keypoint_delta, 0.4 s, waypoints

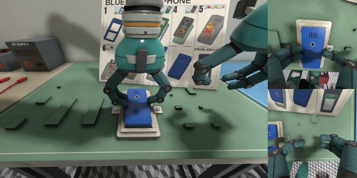R 180 111 182, -3 94 33, 100 2 2, 36, tips 0 -27 130, 12 26 131, -12 26 131. L 9 163 177, -2 100 -1, 100 2 2, 47, tips 0 32 130, 12 -31 130, -12 -31 131. Base. Head 17 34. Camera 188, 0 56 83, 100 0 0

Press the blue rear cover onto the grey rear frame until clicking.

R500500500495501500504501500t500500500i500500500m500500500 L500510500486499500515500500t500497499i500503500m500503500 B500500500
